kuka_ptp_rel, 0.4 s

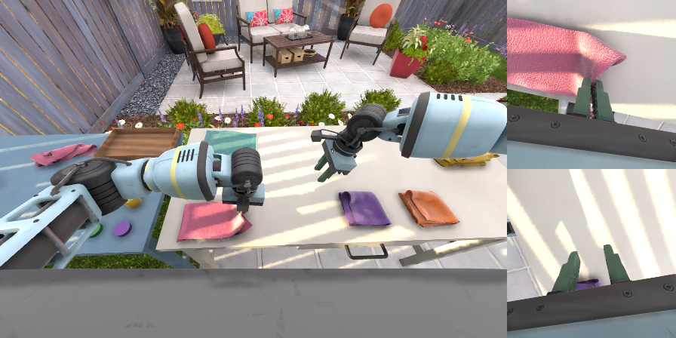R joints 120 47 -116 102 -81 60 -41, 501 -219 913, 4 21 -98, 100 1 4, 36. L joints 88 17 -87 103 -113 97 85, 402 37 855, 0 10 -99, -1 -99 -10, 5. Torso joints 453. Base. Head 0 52. Camera 161 0 1362, 62 0 -78, 0 -100 0

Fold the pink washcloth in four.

L: PTP_REL {A1 1.14, A2 6.23, A3 3.11, A4 6.58, A5 2.53, A6 0.03, A7 -0.59}
L: GRIP(5.1)
